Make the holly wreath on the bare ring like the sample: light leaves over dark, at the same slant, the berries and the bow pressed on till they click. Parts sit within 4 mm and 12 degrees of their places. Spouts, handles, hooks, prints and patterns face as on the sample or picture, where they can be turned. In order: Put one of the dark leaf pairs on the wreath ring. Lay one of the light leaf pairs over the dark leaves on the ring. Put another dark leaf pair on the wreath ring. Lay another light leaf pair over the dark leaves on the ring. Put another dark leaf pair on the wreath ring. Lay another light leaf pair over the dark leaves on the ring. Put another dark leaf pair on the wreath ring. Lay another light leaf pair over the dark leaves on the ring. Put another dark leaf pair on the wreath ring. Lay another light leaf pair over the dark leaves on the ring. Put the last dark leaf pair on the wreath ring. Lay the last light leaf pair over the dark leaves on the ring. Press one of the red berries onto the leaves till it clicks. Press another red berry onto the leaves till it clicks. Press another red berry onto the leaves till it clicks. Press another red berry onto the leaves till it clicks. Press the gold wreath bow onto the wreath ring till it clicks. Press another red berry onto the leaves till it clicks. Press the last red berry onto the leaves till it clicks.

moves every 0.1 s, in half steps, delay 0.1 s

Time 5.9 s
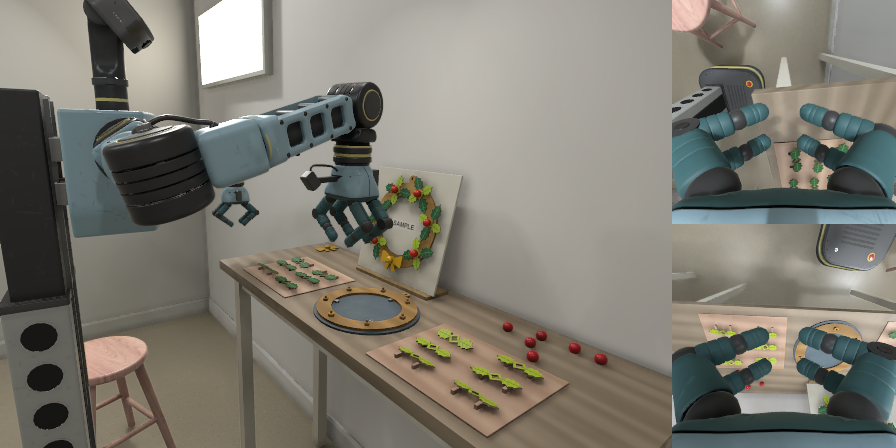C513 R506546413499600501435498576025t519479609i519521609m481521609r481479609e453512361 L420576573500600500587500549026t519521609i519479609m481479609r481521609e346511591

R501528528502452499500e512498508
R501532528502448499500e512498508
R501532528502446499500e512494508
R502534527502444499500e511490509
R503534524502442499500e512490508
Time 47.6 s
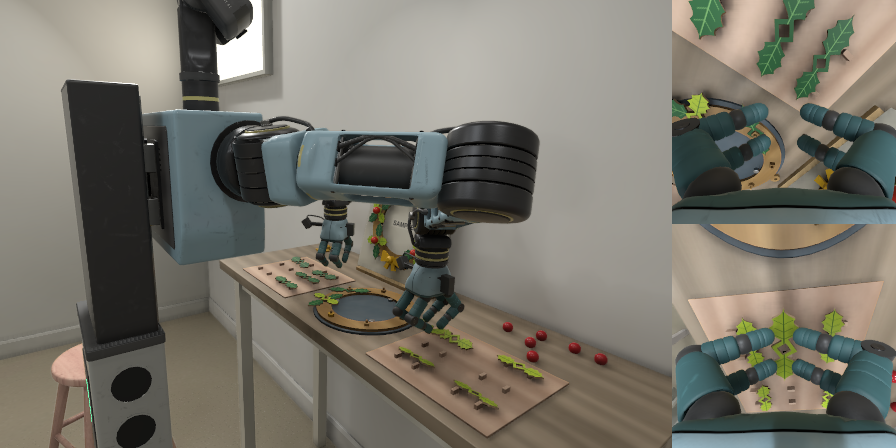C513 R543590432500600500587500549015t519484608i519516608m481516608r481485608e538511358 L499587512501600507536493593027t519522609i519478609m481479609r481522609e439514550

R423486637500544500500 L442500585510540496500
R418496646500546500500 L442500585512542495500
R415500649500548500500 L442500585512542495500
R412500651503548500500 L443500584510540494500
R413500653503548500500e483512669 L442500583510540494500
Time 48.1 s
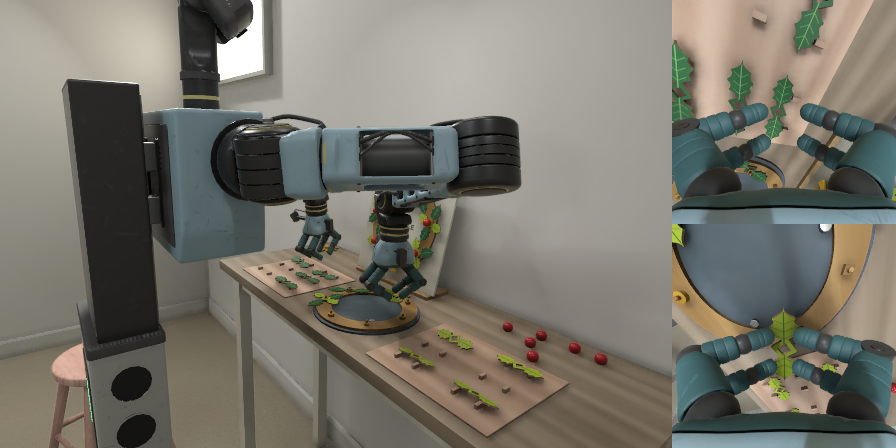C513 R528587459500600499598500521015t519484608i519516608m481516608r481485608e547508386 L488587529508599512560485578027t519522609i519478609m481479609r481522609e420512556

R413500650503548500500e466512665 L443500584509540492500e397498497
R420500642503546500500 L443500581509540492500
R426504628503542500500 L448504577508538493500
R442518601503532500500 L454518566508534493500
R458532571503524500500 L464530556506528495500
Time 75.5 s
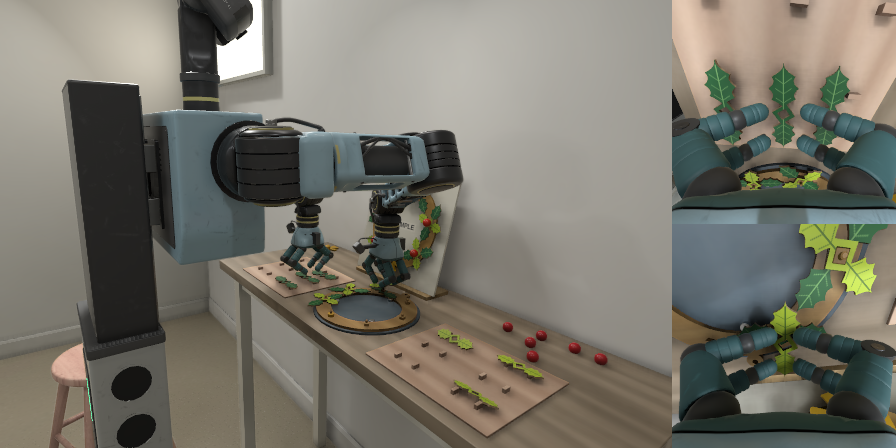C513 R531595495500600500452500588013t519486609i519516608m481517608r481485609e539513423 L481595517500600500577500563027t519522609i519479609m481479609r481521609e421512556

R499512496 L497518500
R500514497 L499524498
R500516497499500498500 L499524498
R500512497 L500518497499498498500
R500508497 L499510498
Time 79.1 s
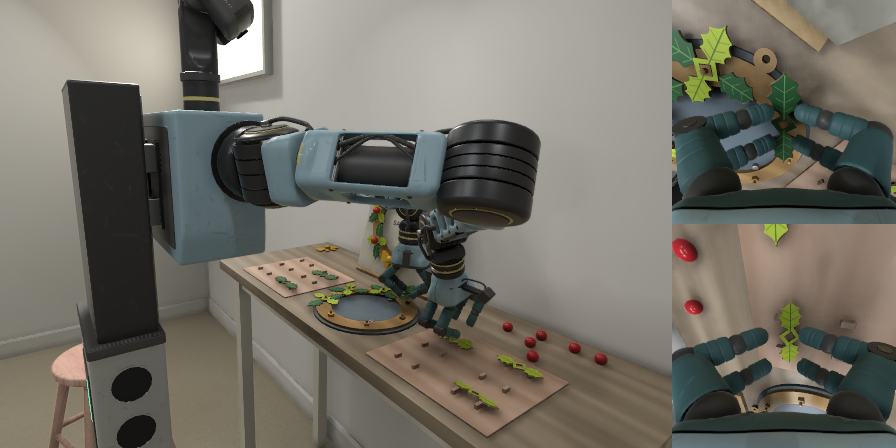C513 R559594435523596516422528444026t519479609i519521609m481521609r481479609e537511356 L542594476499600500592501461017t519516608i519484608m481484609r481516608e475520509

hold
hold
hold
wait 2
R496498501 L494498502
R495498504 L494498505
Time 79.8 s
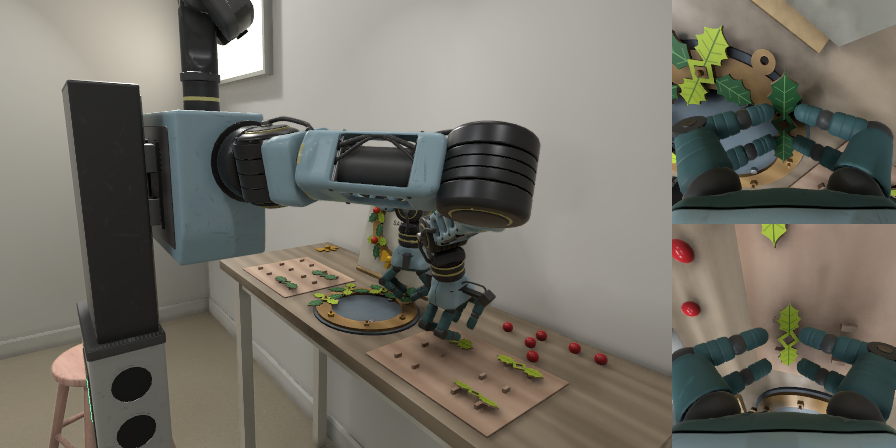C513 R559595435523596516422528444026t519479609i519521609m481521609r481479609e538511357 L543595476500600501592500461017t519516608i519484608m481484609r481516608e475521508

hold
hold
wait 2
R497500500503500497500 L497502500
R497502500506500492500 L497506503502500499500
R497506500509500489500 L497514503
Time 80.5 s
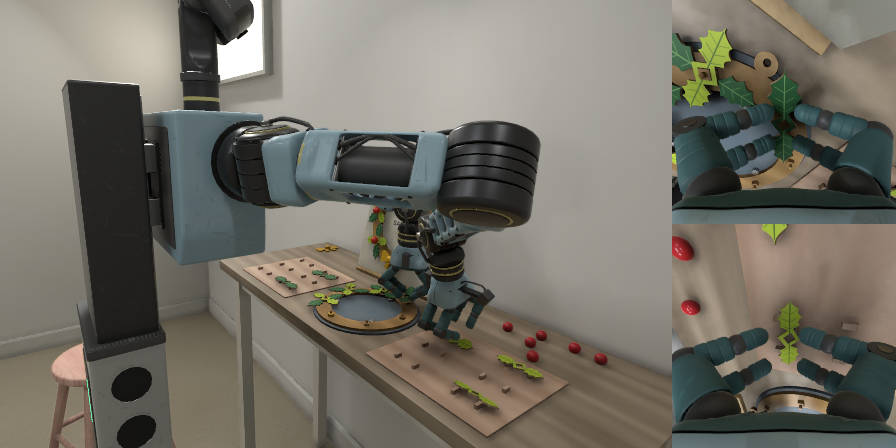C513 R559595435523596516422528445026t519479609i519521609m481521609r481479609e538511357 L542595477500600501592500461017t519516608i519484608m481484609r481516608e475521509

R498510501509500486500 L497518503
R496518501e495516494 L497520500
R496524501e500518500 L497516500500500500500
R496522501503500497500 L497510500
R498518501
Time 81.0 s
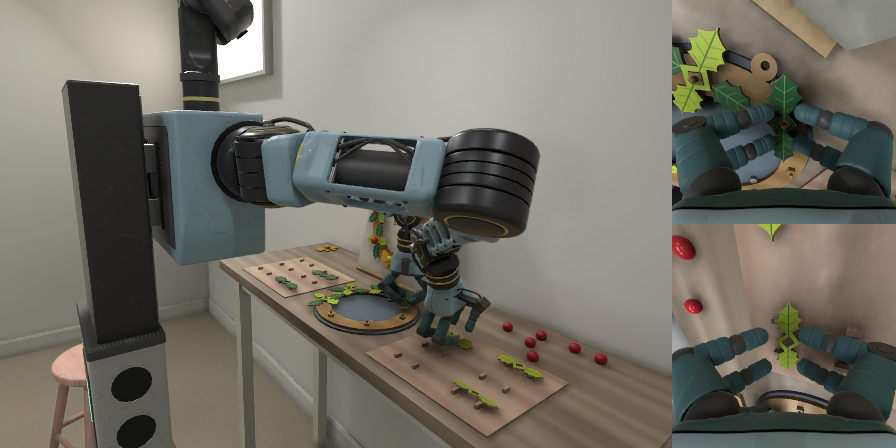C513 R559598436529593521424536446026t519479609i519521609m481521609r481479609e537513355 L542599477500600501592500461017t519516608i519484608m481484609r481516608e475523508

hold
hold
Ri500501500
Rm500501501
hold
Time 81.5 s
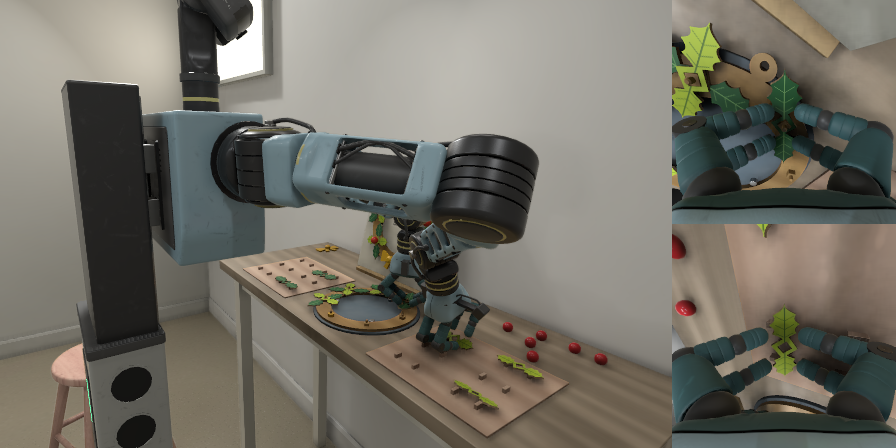C513 R559600436529593522424537446025t519479609i519520608m481521608r481479609e537514356 L542599477500600501592500461017t519516608i519484608m481484609r481516608e475523508

Ri500502501
Rt500505500i500496501m500496501r500505500
R497504500
R497506500m500496500
Rt500505500i500495500m500495500r500505500
Rt500505500m500495500r500505500
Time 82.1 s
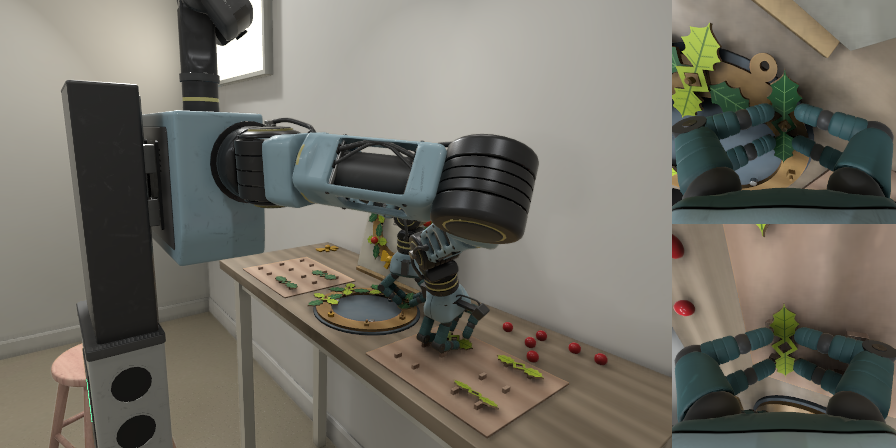C513 R559600436529593522424536446017t519484609i519517608m481517609r481484609e537515356 L542599477500600501592500461017t519517608i519484608m481484609r481516608e475523508

Rt500505500i500496500m500500501r500500501
Rt500500499i500498499m500498499r500502499
R500504500t500501498i500496497m500495497r500504497 L498500501
R500500500
R500498500
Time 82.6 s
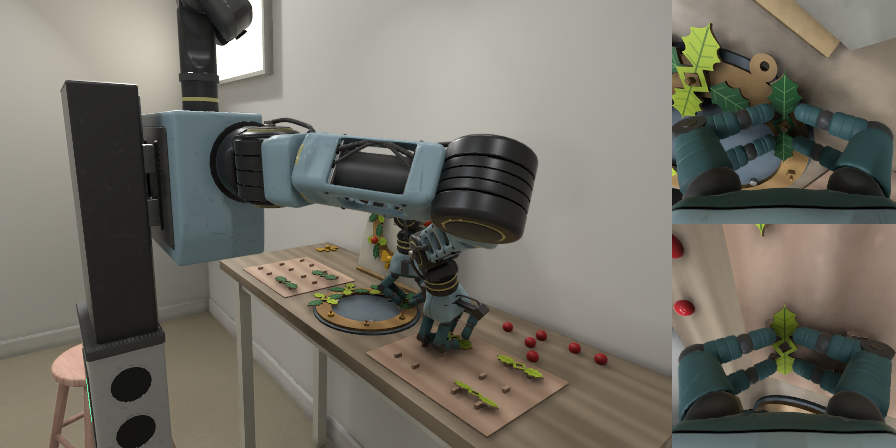C513 R559600436529593522424536446014t519485608i519516609m481516609r481485609e537515356 L542599477500600501592500461017t519517608i519484608m481484609r481516608e475523508

R500494500m500496497
R500490500 Lt500498498m500502499r500498499
R498486501 Li500502499m500501500r500499500
R497484503
R496484501
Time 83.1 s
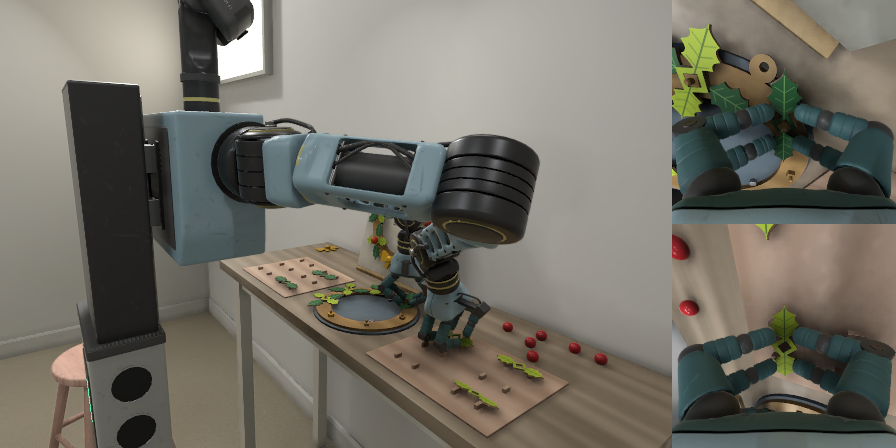C513 R559598436530593522424537446014t519485608i519516609m481516609r481485609e537514355 L542599477500600501592500461017t519516608i519484608m481484609r481516608e475523508

R497488500 Lm500501499
R497490500
hold
R498496501 Lm500502499
hold
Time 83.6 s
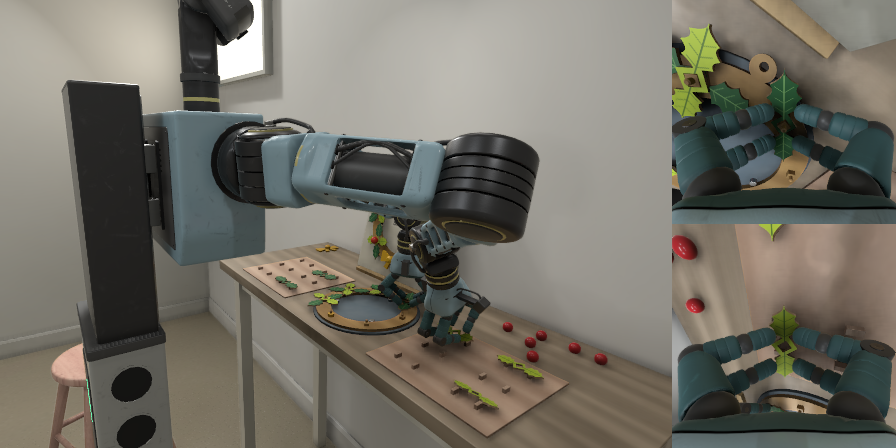C513 R559596436530593522424537446014t519485608i519515609m481516609r481485609e536514354 L542599477500600501592500461017t519516608i519484608m481484609r481516608e475523508

hold
R497482503 Lt500499499i500501499m500501499
R494464505498498501500 L497500500t500499500i500499500m500499500r500500499
R490448516497492503500 Lt500502500i500498500m500498500r500502500
R484446530495488507500 L496496501t500504500i500496500m500496500r500504500
R478458548492482509500 L493480504500498500500
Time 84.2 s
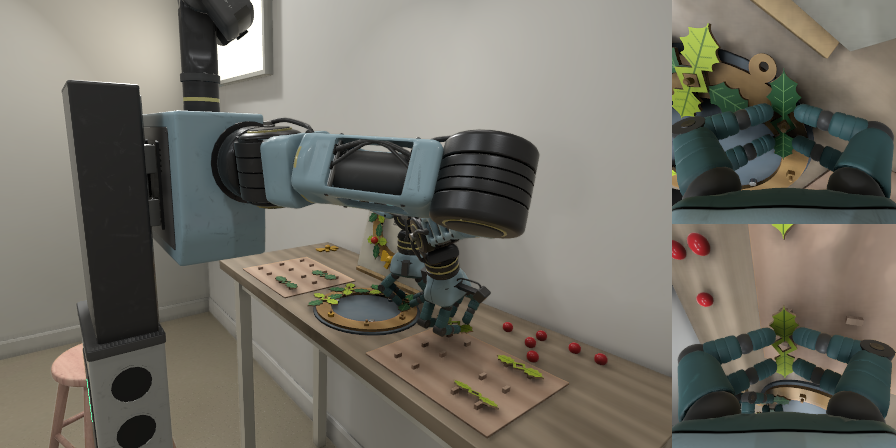C513 R558591437529593522425536445014t519485608i519515609m481516609r481485609e536513354 L542600477500600501592500461018t519517608i519482608m481483609r481517608e475523508

R475476562489478512500 L488462511499494498500i500497500m500496500r500504500
R470490572486474515500 L470440526497484497500t500502501r500503500
R468496576486470515500e536482593 L450428546496472495500
R465498578485470513500 L421440571495454494500i500499501r500501501
R464496577485470513500 L400462592493440492500
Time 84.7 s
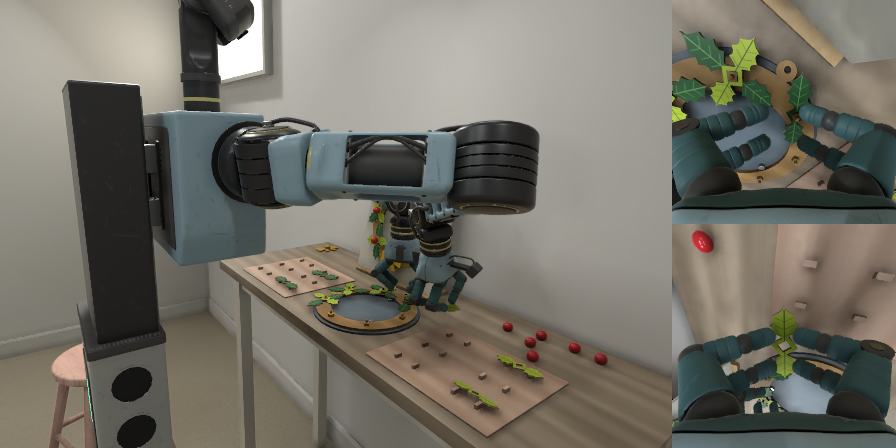C513 R554587450517597518433524430014t519485608i519515608m481516609r481485609e542510366 L538590482502600500595498470026t519521609i519479608m481478609r481521608e473518516

R464498577485470513500 L382482605494430490500
R464498577485470513500 L375494612494426490500
R465498578485470510500 L373498613495424488500
R466498577485472510500 L373500613495424488500
R468500573484472509500 L375502609497424487500
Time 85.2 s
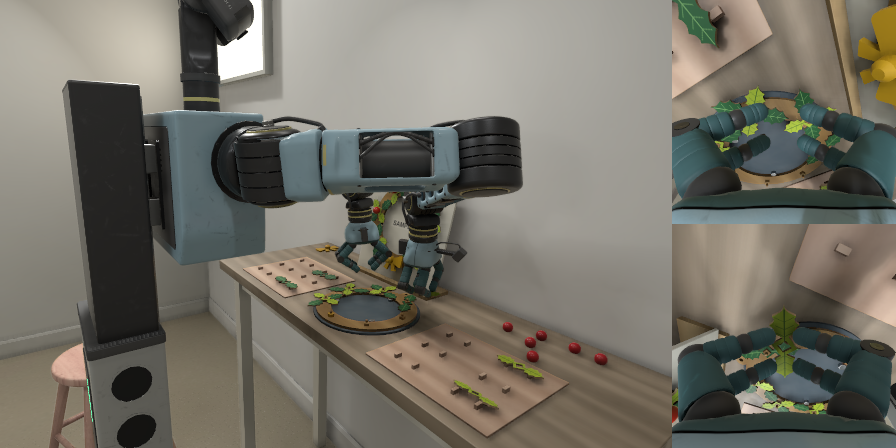C513 R547587465505599509447510416014t519485608i519515608m481516609r481485609e546508386 L516587503511599500598489518027t519521609i519478609m481478609r481522609e452511543

R470504566485476508500 L380504605498428489500e350494559
R474516552488480505500e491510577 L395518592499436490500e374498538
R481530536493486504500 L414532575502448493500e399510524
R489536518 L440538550502464496500e437514513
R495536507 L464536529502478499500
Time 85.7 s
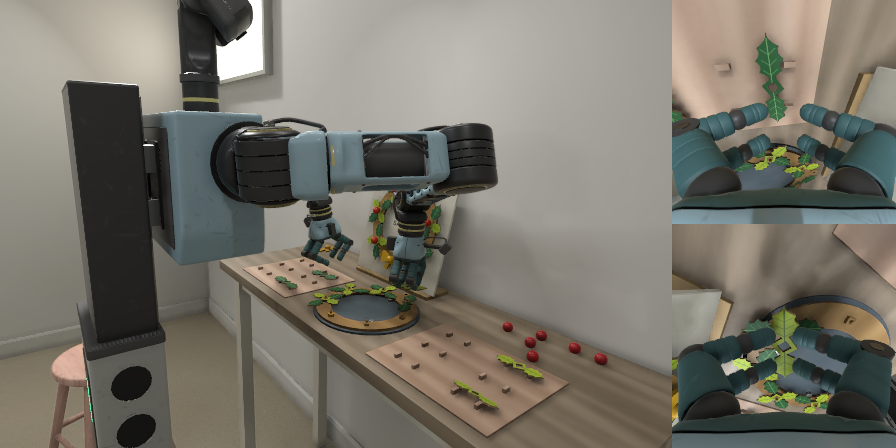C513 R542590477499600500460500408014t519485608i519515608m481516609r481485609e546510403 L495590523519598505579482559027t519521609i519478609m481478609r481522609e424511555

R500526500 L482526513
R502518499 L493516504
hold
hold
L499500498
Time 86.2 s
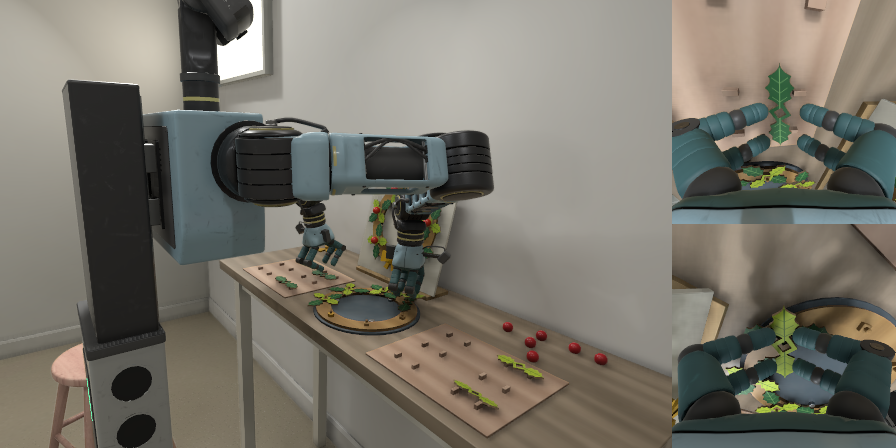C513 R542595478499600500461500408014t519485608i519515608m481516609r481485609e545513406 L492595526518598506575482564027t519521609i519478609m481478609r481522609e419513556

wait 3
Rt500501500m500495497
R499500496 L502500496
R500500494
hold
hold
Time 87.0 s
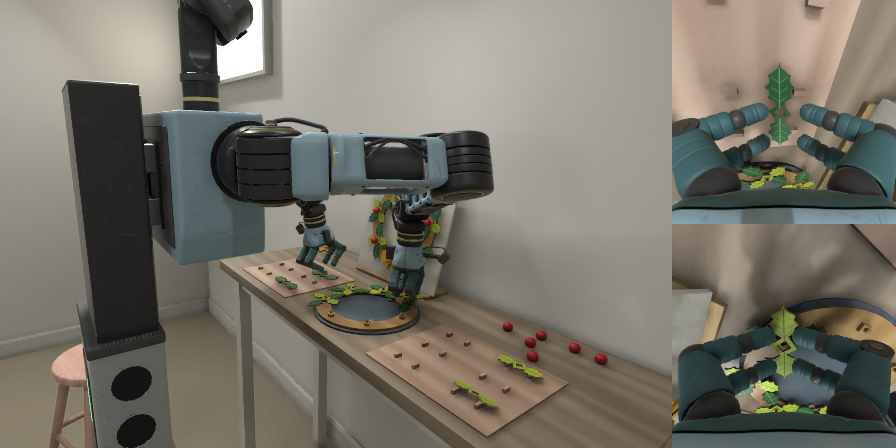C513 R542595477499600500461500408014t519485609i519515608m481516608r481485609e545513406 L492595525518598507575482564027t519521609i519478609m481478609r481522609e420513556

R499498498
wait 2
R499502498502500499500 L497504497
R500504497503500497500 L497510497
R499510496 L497520497500500503500
R500514497 L497526500
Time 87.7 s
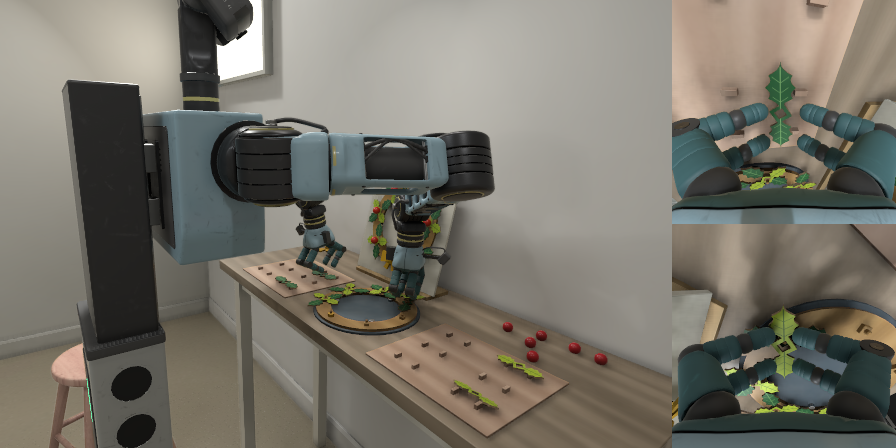C513 R542595477500600501461501408014t519485609i519515608m481516608r481485609e545513405 L492596525518598506575482564027t519521609i519478609m481478609r481522609e420513556

R499516498 L499526498
R499514498 L499520498
hold
L499504498
hold
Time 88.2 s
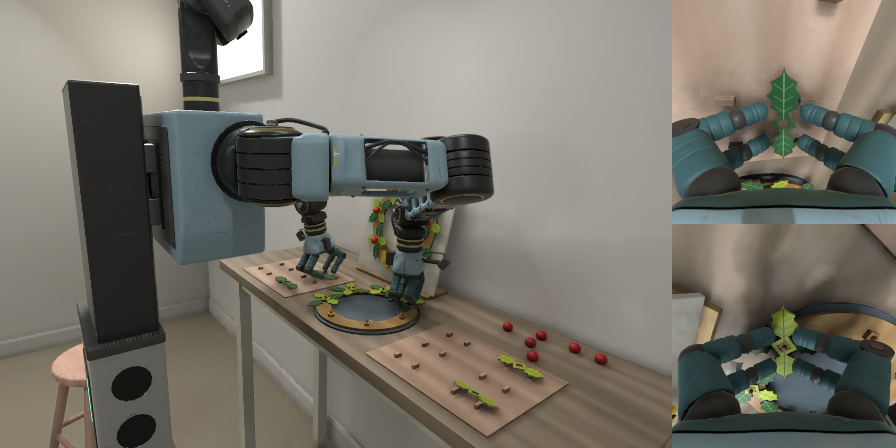C513 R542598477500600501461501408014t519485609i519515608m481516608r481485609e545514405 L492600525517598506575483564027t519521609i519478609m481478609r481522609e421515556

R499500498 Lt500500501
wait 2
Rt500501500i500498499m500498499r500502499 L499502498t500496501i500505500m500505500r500495500
R499500498t500501500i500501500m500501500r500501500 L499504498t500495500
Rt500498500i500502500m500502500r500498500 Li500505500m500505500r500495500
R499496498t500495500i500505500m500505500r500495500 L497506497t500495500i500505500m500505500r500495500
R499480496t500494500m500504500r500494500 Lt500496501i500505500m500505500r500495500
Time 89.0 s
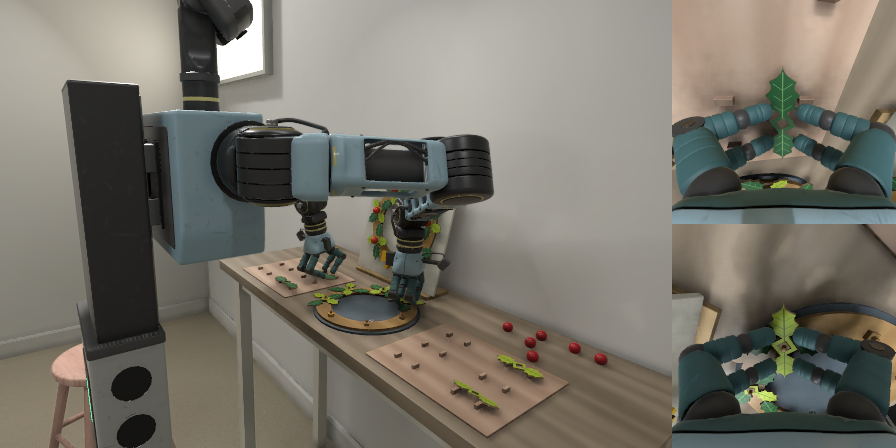C513 R542598477500600501461501408015t519485609i519516608m481517608r481485609e545514405 L492600525517598507575482563019t519518608i519483609m481482609r481517609e421515555

R501462492500502500500 Lt500496501i500500499m500505500r500495500
R503442476497504500500 L499502498t500500501i500502499m500501499r500498499
R505434461496508501500i500501501 L499500498t500499499i500505497m500504497r500496496
R509448437494514502500m500501501 L499498498t500499498i500507496m500505495r500495495
R511468419493518504500 L499494498i500506497m500505496
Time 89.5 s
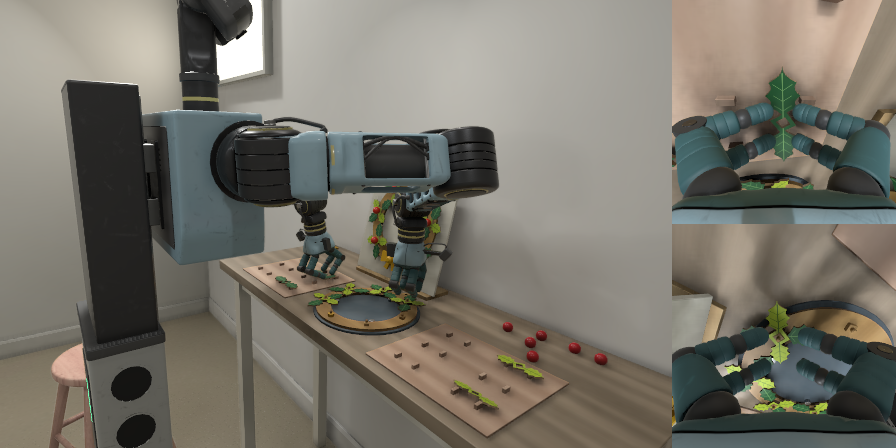C513 R542591474500600501459501409025t519479609i519520609m481520609r481479609e546511402 L492600525517598507575483564016t519515609i519483610m481484610r481516610e422515555

R515486405491520505500i500501500 L500490500
R516496396490522506500 L499484498
R514498395490522506500e497492420 L500472494500504500500
R514500395488522505500 L505458488500510500500
R514500395490522506500 L519442467498528501500
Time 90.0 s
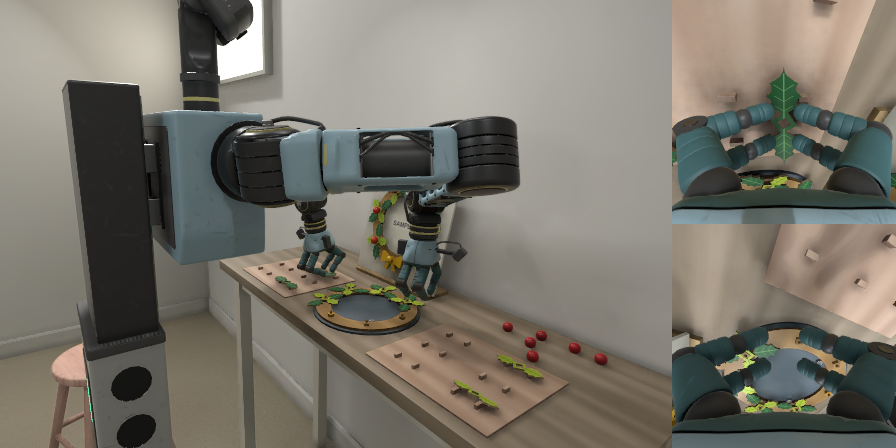C513 R545587456497600496447495415026t519479609i519521609m481521609r481479609e546508386 L492598525517598506575483563016t519516608i519484610m481484609r481517609e421514556

R514500395490522506500 L538434443498548504500
R516500393490522506500 L560446408498576507500
R516500393490522506500 L577466382501598510500e624480463
R517500395491522505500 L590486363502614511500
R516500396492522507500 L596494355504620510500
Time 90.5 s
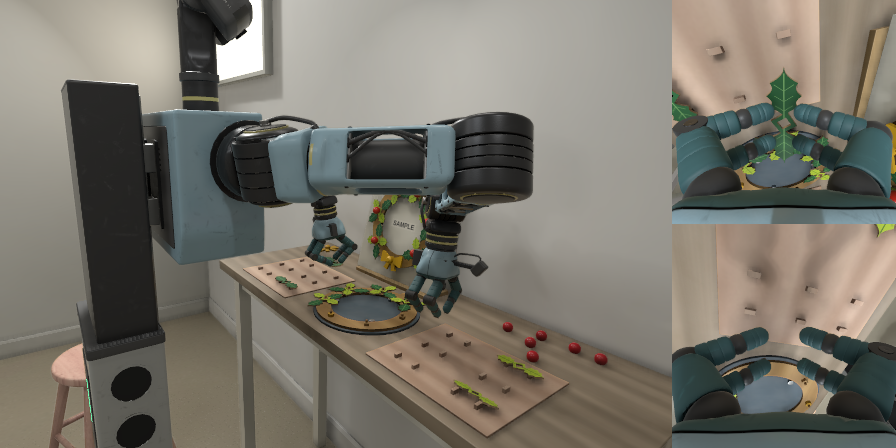C513 R548587435492599490435488425026t519479609i519521609m481521609r481479609e543508368 L500588513515599500594486532016t519516608i519484610m481484609r481517609e431510553

R516500396492522507500 L598498351505624509500
R513500396491522508500 L597498349504626507500
R513498396491522508500 L595498348507626508500
R514498397491522508500 L595498348507624505500
R515500399492520507500 L589500356508618503500
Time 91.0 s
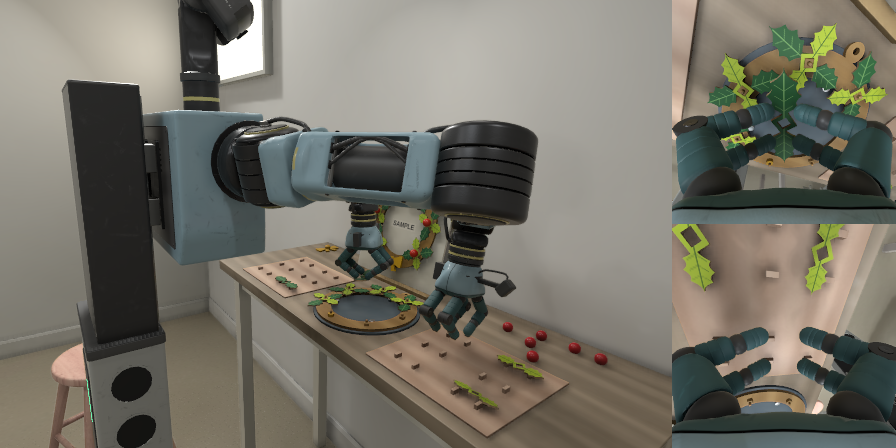C513 R551587414485598488425481436026t519479609i519521609m481521609r481479609e535511352 L520587483504600495586494450016t519516608i519484610m481484609r481517609e461512534

R514504403492520507500 L580506369508608501500
R511516416494516505500 L562520398506584498500
R507530432494514505500 L545532426505560496500
R503536455495510504500 L525538459502534496500
R502534475 L512536484
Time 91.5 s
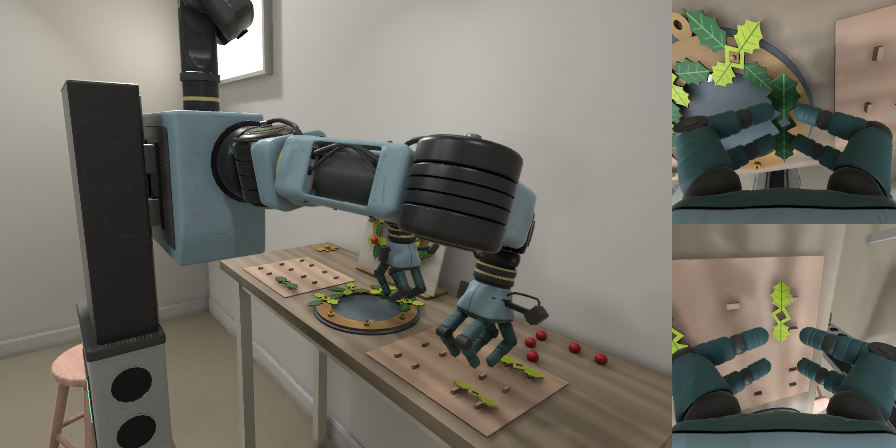C513 R554589395479597486419475448026t519479609i519521609m481521609r481479609e526514341 L535589458499600499534500406016t519516608i519484610m481484609r481517609e477517506

R499524487 L503528497500506497500
R499516496 L498518501
L497510503
hold
hold
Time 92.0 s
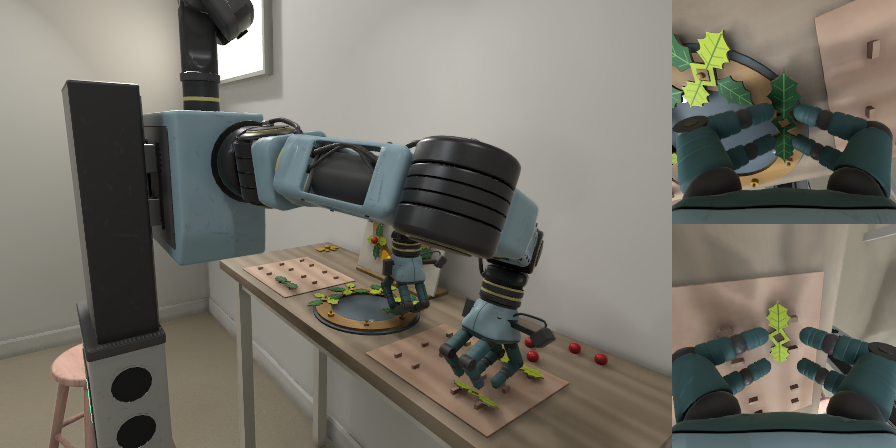C513 R554595392477596485418473450026t519479609i519521609m481521609r481479609e525514341 L536595456500600500527500404016t519516608i519484610m481484609r481517609e477520501

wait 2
L497498500
L496498501
R497498503
hold
L497498503
R496498501
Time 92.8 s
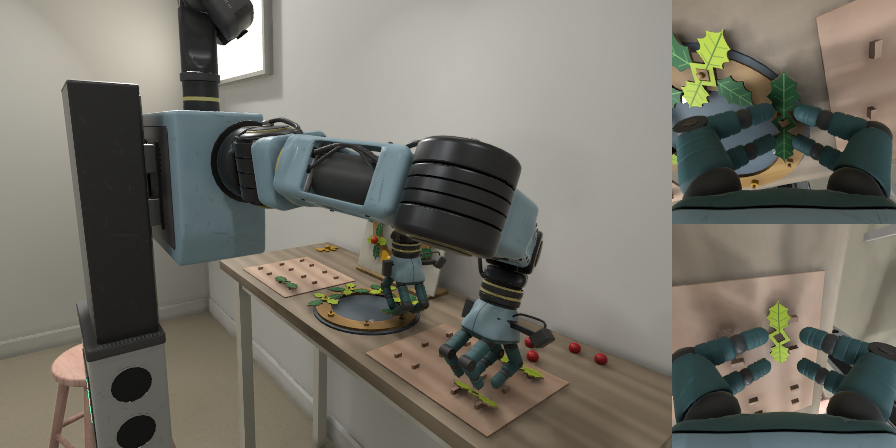C513 R554595392477596485418473450026t519479609i519521609m481521609r481479609e526514341 L536595456500600500527500404016t519516608i519484610m481484609r481517609e477520502

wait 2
R497504500499500498500 L496500501500502500500
R499510498 L494506500
R499518498497500497500 L494512500501504502500
R499524498 L496518501
R499524498 L497520500
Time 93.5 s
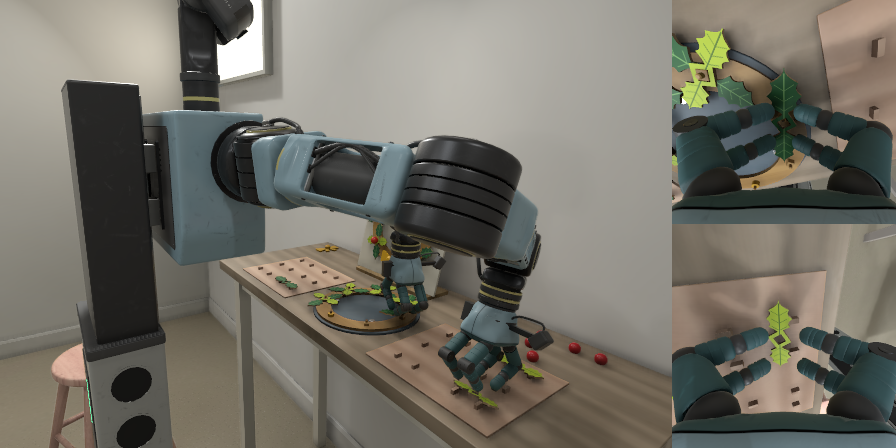C513 R554596392478596485417473450026t519479609i519521609m481521609r481479609e526514342 L536596456500600500526500403016t519516608i519484610m481484609r481517609e477521502

R497520500 L497518500
R497512500
hold
hold
hold
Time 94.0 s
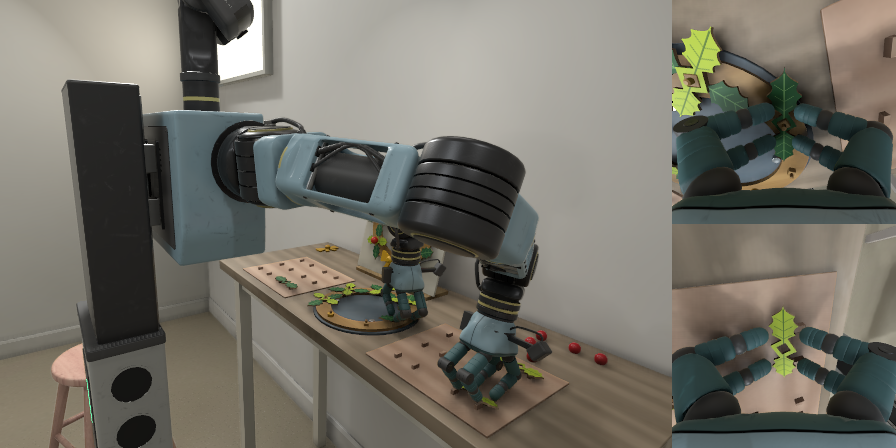C513 R554600392479596484417474450026t519479609i519521609m481521609r481479609e527515343 L536599456499600500525501403016t519516608i519484610m481484609r481516609e477523500

R497502500t500505500i500495500m500495500r500504501 Lt500498499i500502499m500502499r500497499
L497500500t500499500i500499500m500499500r500499500
R497504500t500505500i500495500m500495500r500504501 Lt500502500i500498500m500498500r500502500
Rt500505500i500495500m500495500r500505501 L496496501t500505500i500495500m500495500r500505500
Rt500505500i500495500m500495500r500505500 L495480504500498500500i500495500m500495500
R500502500500500500500t500501499i500499499m500499499r500501499 L491462508500494500500r500504500
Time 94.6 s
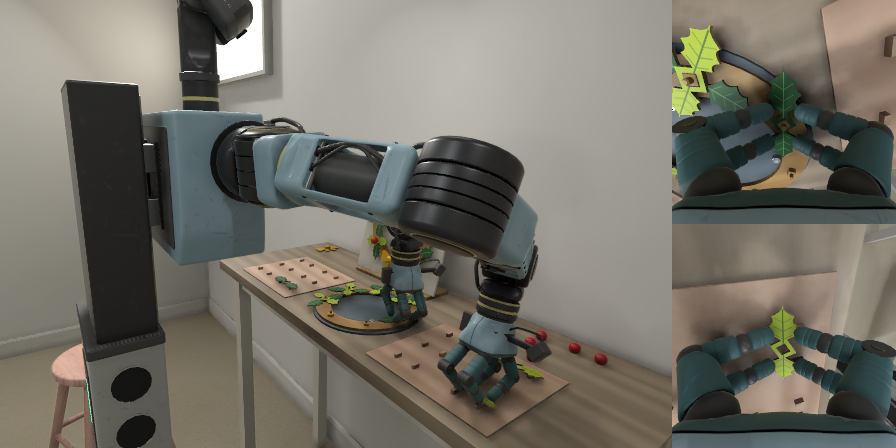C513 R554600392479596484417474450016t519484609i519517609m481518609r481484609e527515343 L536599456499600500525501403019t519518608i519482610m481482609r481518609e477523500

Rt500502498i500497498m500497498r500502498 L479440516499482498500
R497500500t500502497i500496497m500496497r500503497 L461430526500470500500
R497496500 L441442541498454501500t500501501
R497492500 L424464553498442501500
R497488500 L411484562498432501500
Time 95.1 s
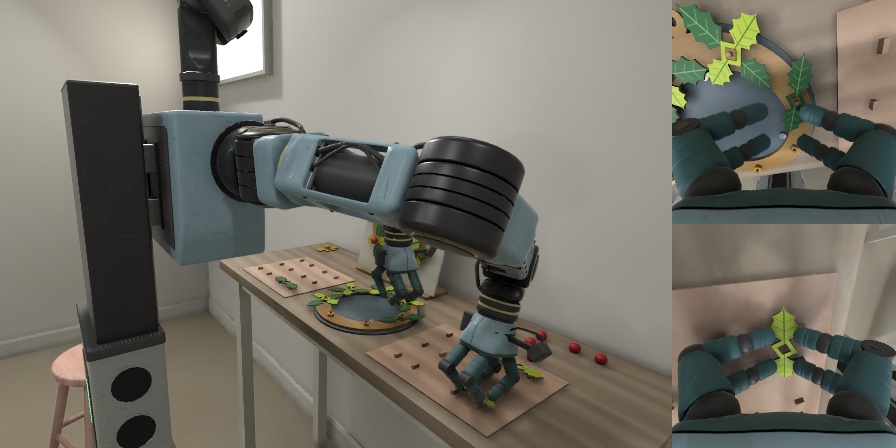C513 R554600392478596484417473450015t519485609i519516608m481516608r481485609e527515343 L531589460500600500538500408027t519521609i519478610m481478609r481521610e476516510

R496484501 L405494567498426501500
R495472504 L402498570500424503500
R495458512 L403500569500424503500e439478582
R488442537503504497500 L402500567500424503500
R477434565505508493500 L402500567500424503500
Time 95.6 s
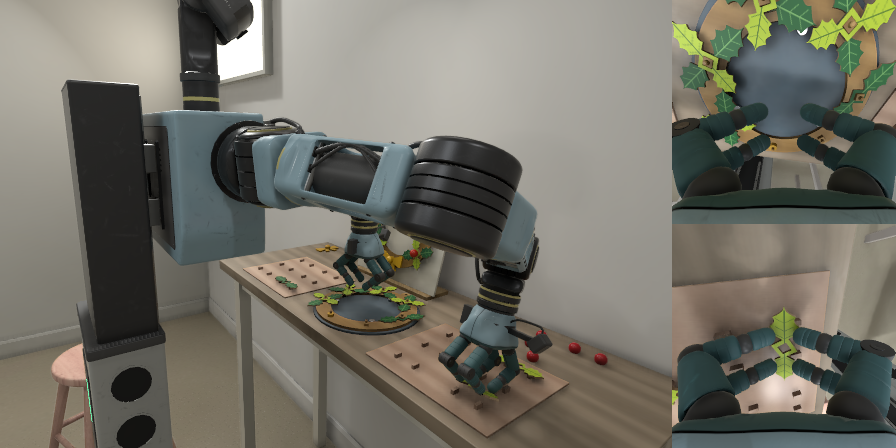C513 R554596392479596485417474450014t519485609i519516608m481516608r481485609e526514342 L514587473501600499577499437027t519522609i519478610m481478609r481522610e465511529

R466446604506514489500 L402500570500422503500
R457466633509516486500 L402500570500422503500
R451486654510520484500e564482585 L402502570500422503500
R448494665510520484500e570480601 L403502569500424503500
R446498669511522482500e570478622 L402502567501424502500
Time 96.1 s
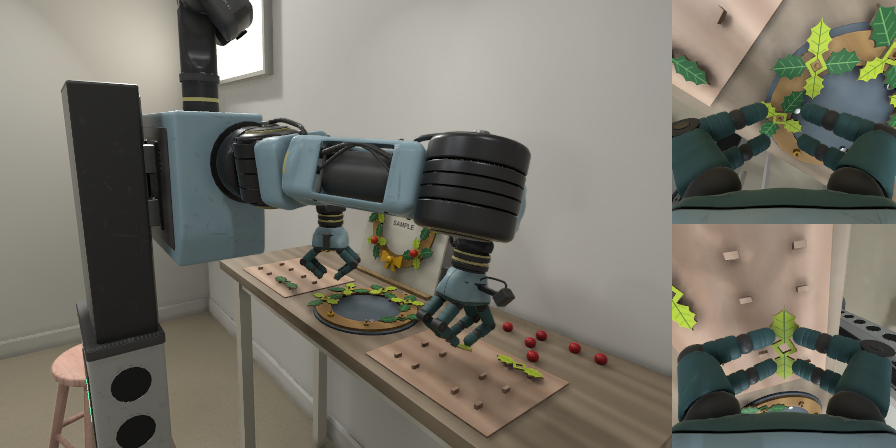C513 R549587412485598490412482457014t519485608i519516608m481516608r481485609e532512348 L495587487501600499599499485027t519522609i519478610m481478609r481522610e449508544

R445500668511520482500 L403502566501424502500
R447500661511520482500 L405500564501426502500
R452504646511518485500m500498500 L409504563500428503500
R461518616508514488500 L420516554500438503500
R472532583508510491500 L433530545500448503500
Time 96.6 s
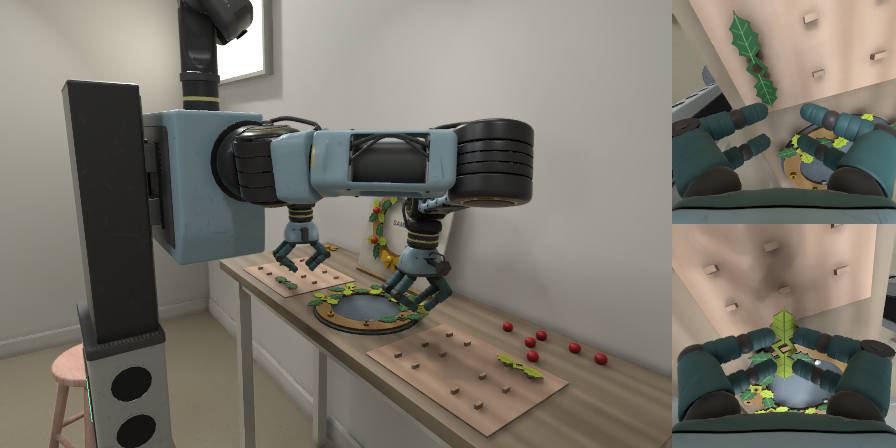C513 R539587445496600497405495469014t519485608i519516608m481516608r481485609e545509374 L477587500501600500593499536027t519522609i519478610m481478609r481522610e428508554

R483540547 L454538530501464502500
R492538521 L472536517501478502500
R497528505 L487526506
R500518500 L494516502e500502500
Re502498506 L497508500e503496500
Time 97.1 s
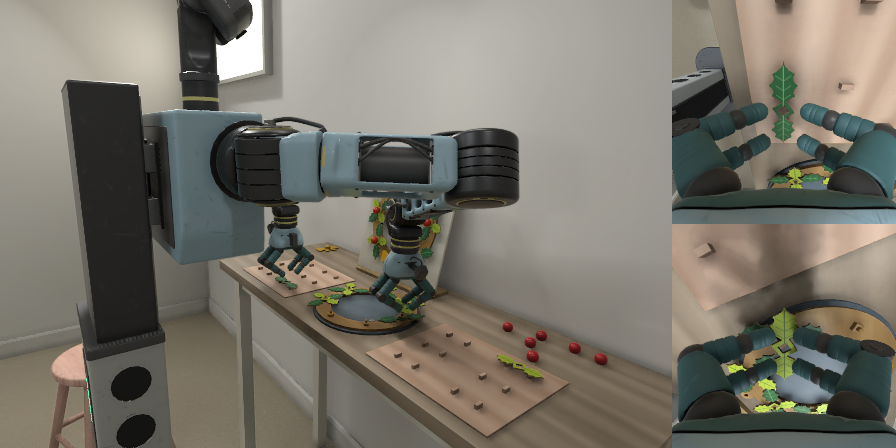C513 R536594457500600500404500473014t519485608i519516609m481516609r481485609e547512385 L468594507500600500581500558027t519522609i519478610m481478609r481522610e416512556

hold
hold
hold
hold
hold
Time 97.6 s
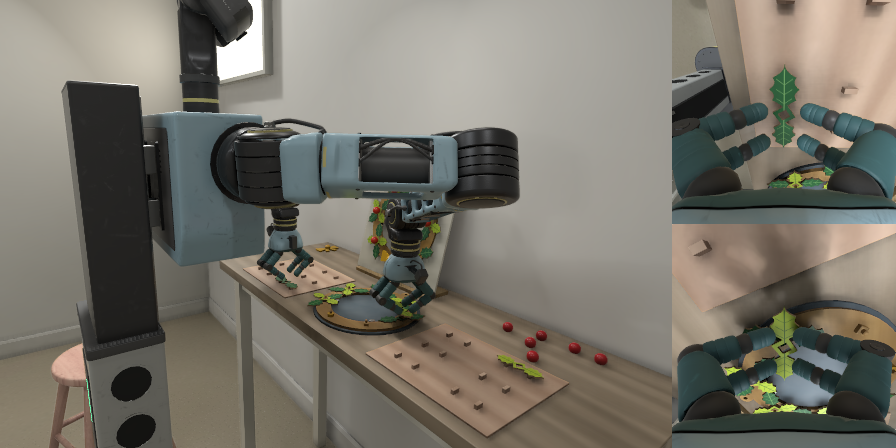C513 R536595457500600500404500473014t519485608i519516609m481516609r481485609e547512386 L468595507500600500581500558027t519522609i519478610m481478609r481522610e416511556

R500500497
L500500497
hold
R500500497
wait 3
R499502498503500497500 L499504498
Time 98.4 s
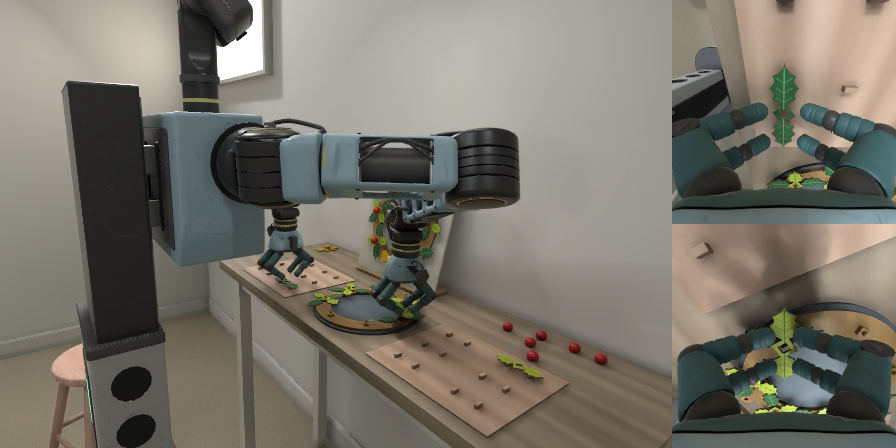C513 R536595456500600500404500473014t519485608i519516609m481516609r481485609e547512386 L468595507500600500581500558027t519522609i519478610m481478609r481522610e417511556

R499504498506500498500 L498510501
R499510498506500498500 L497520500
R500516497 L497526500
R500516497 L497524500
R499514498 L497520500
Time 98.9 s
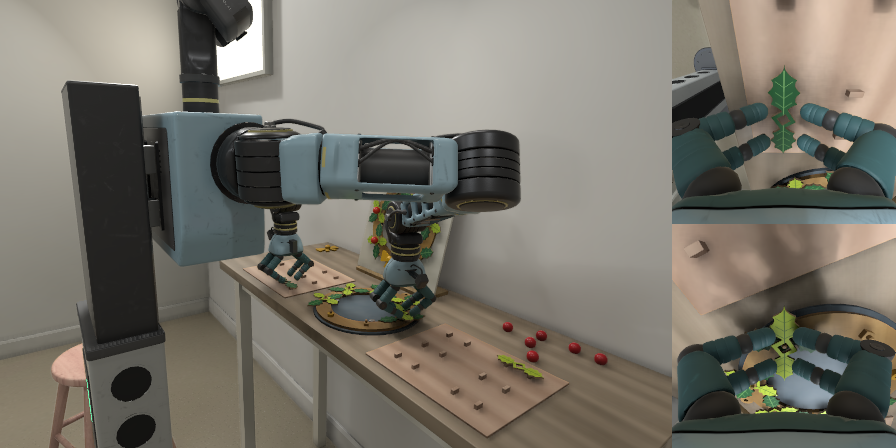C513 R536597456501600503404502473014t519485608i519516609m481516609r481485609e546513385 L468598507500600500581500558027t519522609i519478610m481478609r481522610e417512556

hold
R499504498
hold
hold
hold
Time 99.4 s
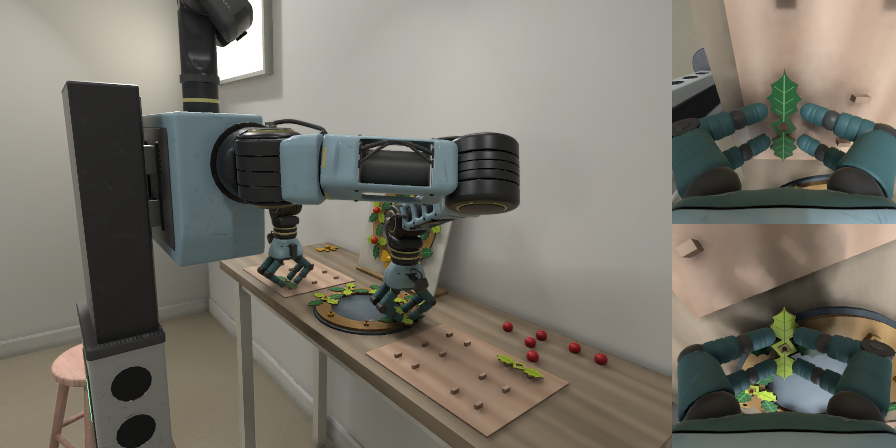C513 R536598456501600503404502473014t519485608i519516609m481516609r481485609e546514385 L468600507500600500581500558027t519522609i519478610m481478609r481522610e418514556

hold
R499500498t500501500i500498499m500499500r500502499 L500500497t500495500i500506500m500505500r500495500
Rt500500501i500500499m500500499r500499500 L500502497
Rt500498500i500502500m500502500r500498500 Lt500495500m500505500r500495500
R499496498t500495500i500505500m500505500r500495500 L499504498t500499499i500501499m500501499r500499499
R500482497 Lt500498498i500504497m500503498r500497498
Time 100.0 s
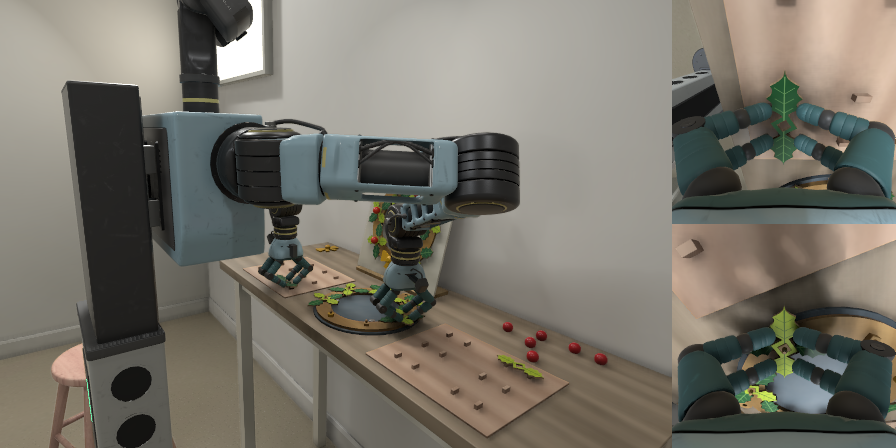C513 R536599456501600503404502473015t519485609i519516608m481516608r481484609e546514385 L468600507500600500581500558020t519518610i519482610m481482610r481518610e418514556

R503462495t500496500r500496500 L497500500i500505496m500504497r500496497
R514442485500498500500 L497494500
R524432473500494500500 L499488498t500498499i500504498
R537446457500490500500 L502474496t500498499m500503499
R550468445498488501500 L508458491t500498499i500503499r500497499
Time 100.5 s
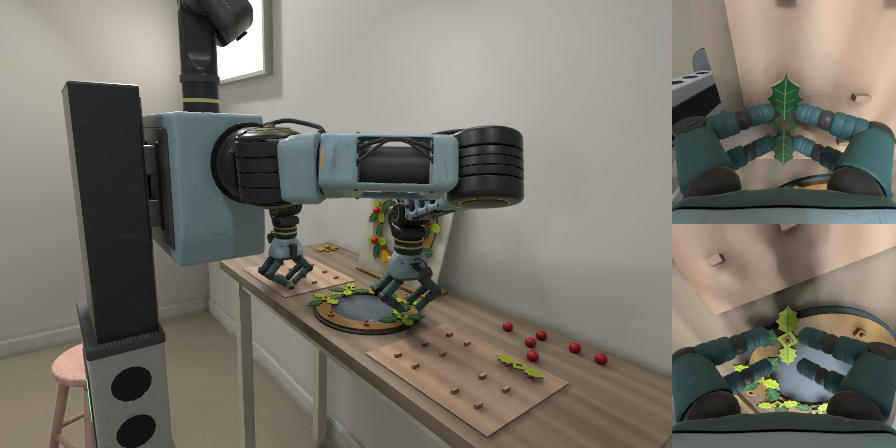C513 R538591454502600503404502472025t519480609i519521609m481521609r481480609e546511381 L468600507500600500581500558017t519517608i519484608m481484608r481516608e418514556

R558486436498486501500 L523440472500496500500
R563496432497486500500e484496442 L542430450500492500500
R564498431497486500500 L565444419500488500500
R564500431497486500500 L583464398500484500500m500503498
R566500429497486500500 L599486382500482500500e663500437
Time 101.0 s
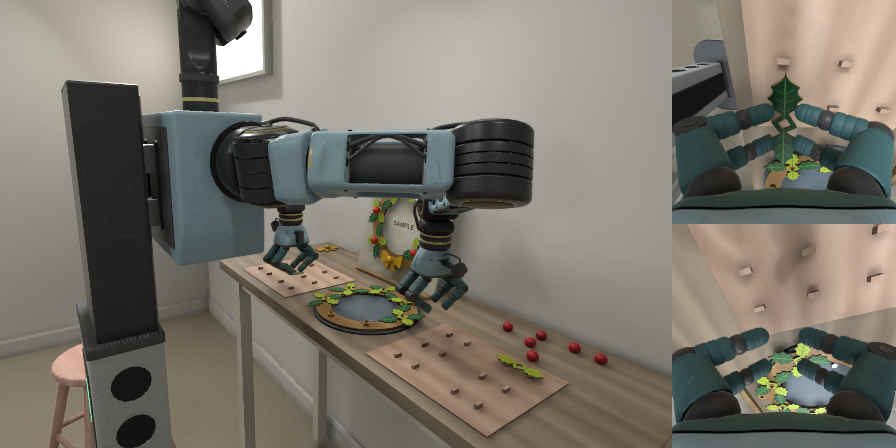C513 R549587442501600502407502463025t519479609i519521609m481521609r481479609e543509368 L473589501500600500579500561017t519517608i519484608m481484608r481516608e425509555

R566500429499486498500e479504452 L605494374500480500500
R564498431499486498500 L607498370499480498500
R563498432499486498500 L605498368499478498500
R563498432497484500500 L605500368497478497500
R563498432497484500500 L604500372497480497500
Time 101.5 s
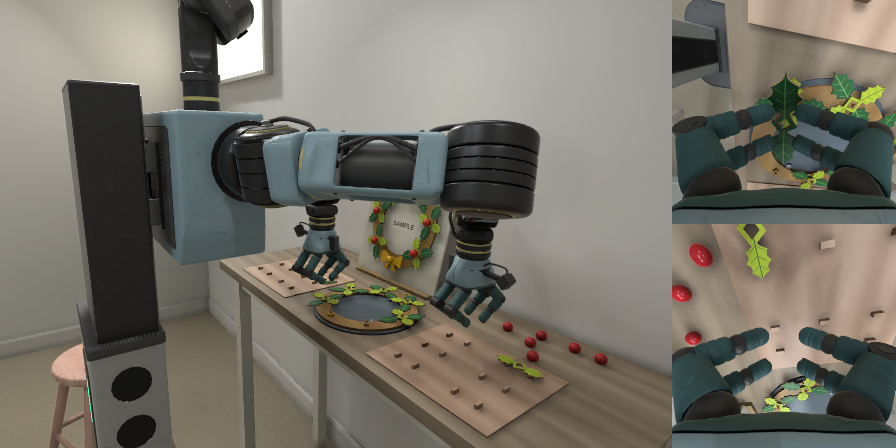C513 R563587428500600502411501454025t519479609i519521609m481521609r481479609e538510358 L494587476499600501570500571017t519517608i519484608m481484608r481516608e457510539

R561498433497486500500 L599502379497482497500
R558502436499486498500 L591504391497482497500
R550512445499488498500 L571520414499486498500
R541524456499490498500 L551532440500490497500
R526530469 L528540468500494497500
